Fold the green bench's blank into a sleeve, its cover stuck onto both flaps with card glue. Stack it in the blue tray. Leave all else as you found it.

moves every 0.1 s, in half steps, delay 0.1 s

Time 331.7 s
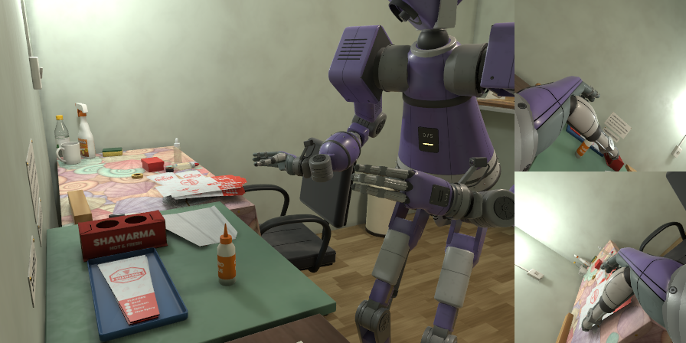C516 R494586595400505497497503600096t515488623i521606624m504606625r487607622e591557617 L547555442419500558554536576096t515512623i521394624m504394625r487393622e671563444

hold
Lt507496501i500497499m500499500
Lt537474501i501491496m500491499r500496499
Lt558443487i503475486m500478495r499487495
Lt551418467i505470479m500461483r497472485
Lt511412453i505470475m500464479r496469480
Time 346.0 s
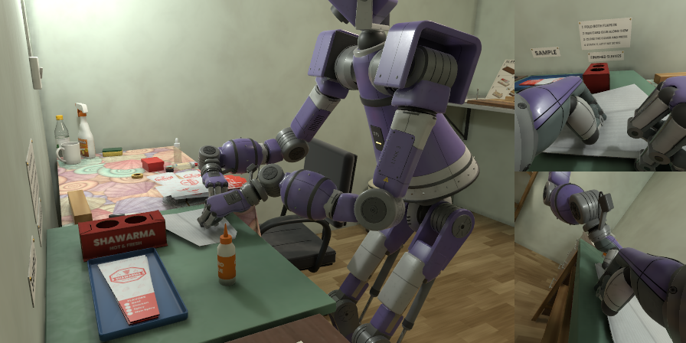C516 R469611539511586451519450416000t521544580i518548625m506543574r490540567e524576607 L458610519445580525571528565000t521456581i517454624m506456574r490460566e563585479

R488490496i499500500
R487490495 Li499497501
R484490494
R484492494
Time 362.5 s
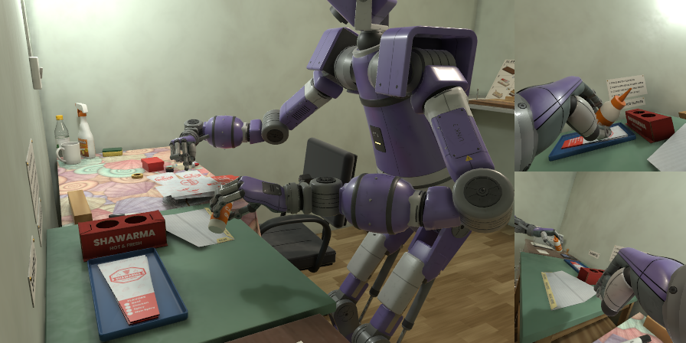C516 R439585573510574434468439427000t521544580i518547624m506543574r490540567e510562616 L475580468421559520562572531031t515480624i521434626m504434626r487438621e594563430

L492488534455530497500
L491488533453528498500t500491498
L492492532452526501500t500492499i500503500m500504499
L493496533450520505500t500494499i500502500m500503499
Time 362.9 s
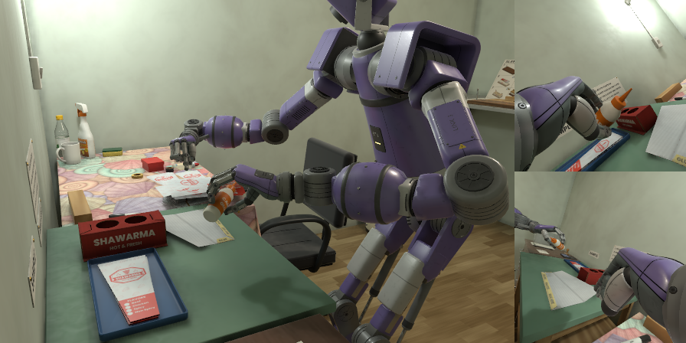C516 R439585573510574434468439427000t521544580i518547624m506543574r490540567e510562616 L474577475426565514565576492031t515480625i521434626m504434626r487438621e587556424

L495498532449516510500i500502499e467484491
L496500534448514513500t500494499
L495504532448512513500t500495499
L495506532448512513500t500492499
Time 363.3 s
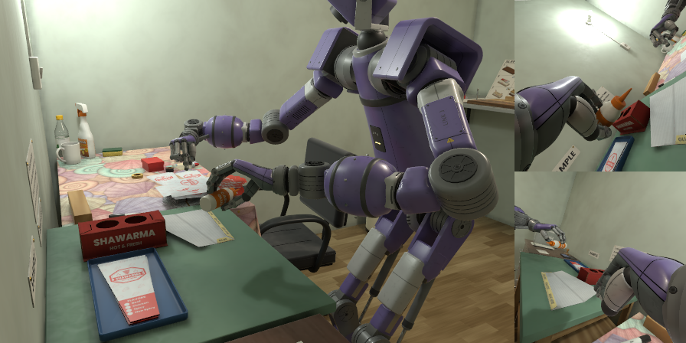C516 R439585573510574434468439427000t521544580i518547624m506543574r490540567e510562616 L473577482422562499556571457032t515481625i521434625m504434626r487438621e580553422

L495506532447514514500t500488498i499504499m501504499
L496508529448514513500t501484497i499506499r500501500
L494510531448512513500m501505498
L495510532448512513500t500485497i500507499m500506498r500502499e462496504
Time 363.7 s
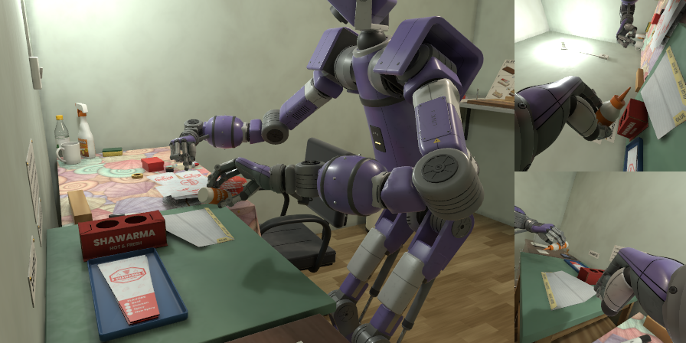C516 R439585573510574434468439427000t521544580i518547624m506543574r490540567e510562616 L471578488415550485544554428030t515479624i520434625m504434626r487438622e574553423

L495512532447512514500t500488498e460494505
L494512531447512514500t499489498i500506498
L495512532447514514500t499491499i500505499m500505499r501500500
L495512532448514513500t499492499i500504499
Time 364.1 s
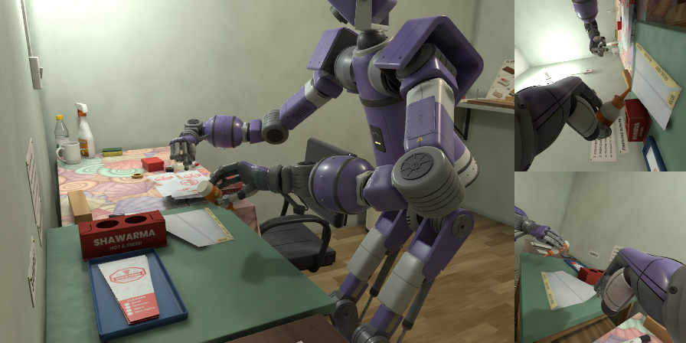C516 R439585573510574434468439427000t521544580i518547624m506543574r490540567e510562616 L470580494409533476533526409030t515480625i521434625m504435626r487439621e566553424

L495514532448512513500t499493499
L494516531446512512500t499493499i500503499m500504498
L495516525448512513500t499494499r499499500
L495516518453512512500t499495499i500502499e465488509
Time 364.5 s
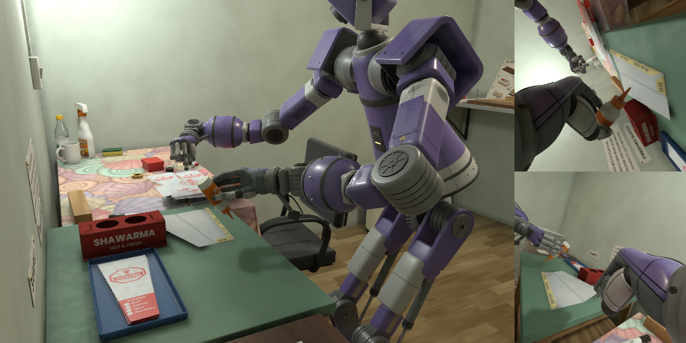C516 R439585573510574434468439427000t521544580i518547624m506543574r490540567e510562616 L469583500404514476523493403031t515481625i521434625m504435626r488438621e558552427

L497518514459510511500m500503499
L498526511473506506500t499491499i500503500
L498534508t500487498i500505499m500504499
L499524506t500484497i500507499r500501500
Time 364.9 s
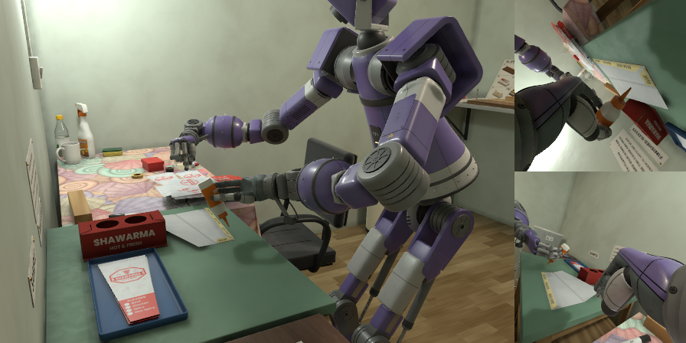C516 R439585573510574434468439427000t521544580i518547624m506543574r490540567e510562616 L468587503402502480519470406031t515480625i521434626m504434626r487438621e553552429

L501508502t500488497i500506498
Lt499490498i499505499
Lt499493499i499504499
L500500500
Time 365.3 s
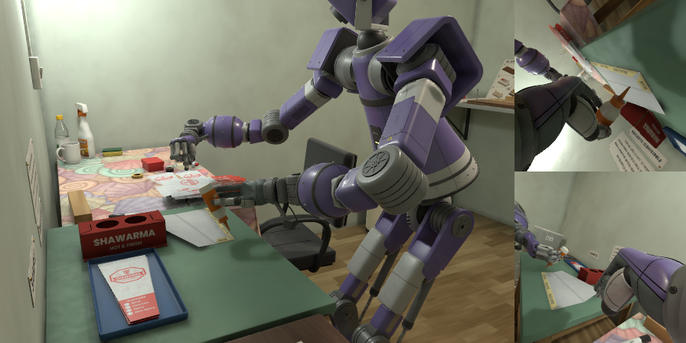C516 R439585573510574434468439427000t521544580i518547624m506543574r490540567e510562616 L468589504402502480519470406030t515480624i521434626m504434626r487438621e553553430

Lt499492499i500505499
L500506500498500501500
L498516501498502504500i500504499
L498522501498502504500
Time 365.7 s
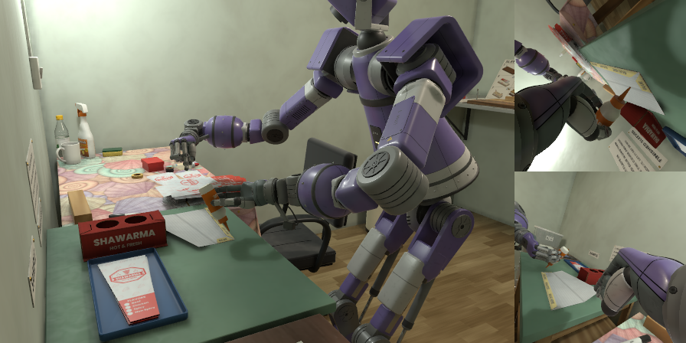C516 R439585573510574434468439427000t521544580i518547624m506543574r490540567e510562616 L468590504402501480519470407031t515480625i521434626m504434626r487438621e553554430

L500522500498502504500t499493499
L496516498
L488508493
L482500491
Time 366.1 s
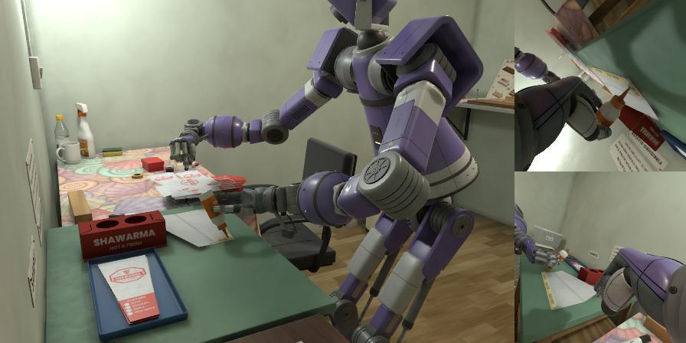C516 R439585573510574434468439427000t521544580i518547624m506543574r490540567e510562616 L467594504402499481518469407031t515480625i521434626m504434626r487438621e554556432

L479498490
L481500489
L479500487
L487496495
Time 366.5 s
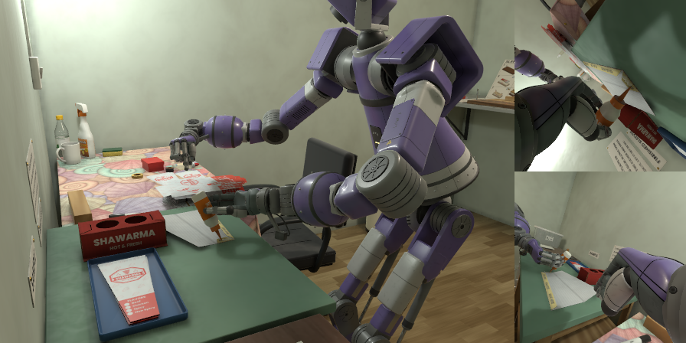C516 R439585573510574434468439427000t521544580i518547624m506543574r490540567e510562616 L463594502402499481518469407031t515480625i521434626m504435626r487438621e553556432

L499490503e491490497
L518488519
L531490535
L533500538
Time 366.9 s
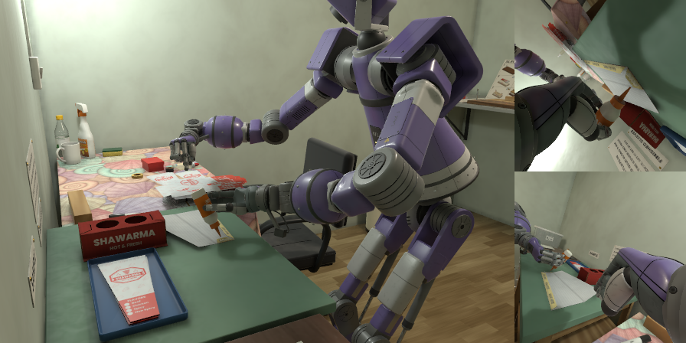C516 R439585573510574434468439427000t521544580i518547624m506543574r490540567e510562616 L464592503402499481518469407031t515480625i521434626m504435626r487438621e552555432

L521510524
L507512517
L494508523
L487502531
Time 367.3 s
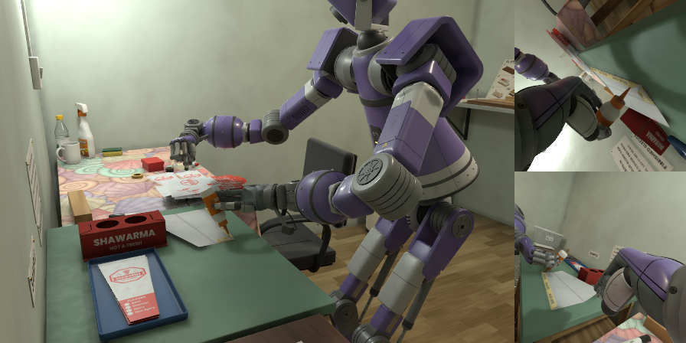C516 R439585573510574434468439427000t521544580i518547624m506543574r490540567e510562616 L468594509402499481518469407031t515480625i521434626m504435626r487438621e552558434

L485500534
L486498533
L486498533e473504525
L486500533
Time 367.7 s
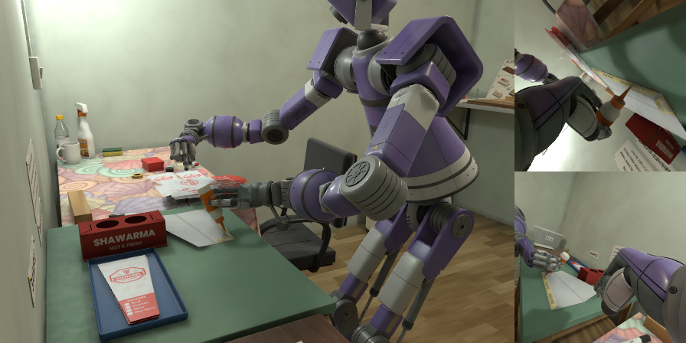C516 R439585573510574434468439427000t521544580i518547624m506543574r490540567e510562616 L465594516402499481519469407031t515480625i521434626m504435626r487438621e548560439

L486500533
L486500533
L486500533
L486500533
